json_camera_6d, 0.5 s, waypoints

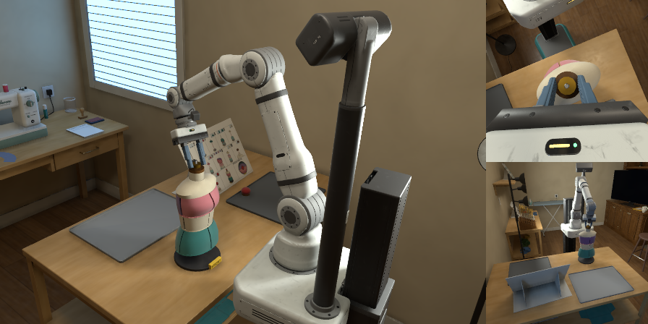R -152 3 1398, 24 97 2, -81 22 -54, 37. Base. Camera 977, 4 -91 -42
{"arm": {"position": [-0.152, 0.003, 1.398], "rotation": [0.532, -0.115, -0.839, -0.811, 0.217, -0.544], "gripper": 0.037}, "base": [0.000, 0.000, 0.000]}

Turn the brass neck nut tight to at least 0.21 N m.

{"arm": {"position": [-0.153, 0.004, 1.397], "rotation": [0.135, -0.061, -0.989, -0.990, 0.023, -0.137], "gripper": 0.000}, "base": [-0.001, 0.000, 0.000]}
